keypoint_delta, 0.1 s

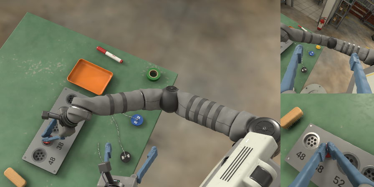R -274 1417 484, -60 78 -16, -26 0 97, 0. L 44 1057 326, 26 44 86, 95 -27 -15, 124. Camera 1475, 6 90 43, 100 -7 0

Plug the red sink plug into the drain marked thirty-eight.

R500507499
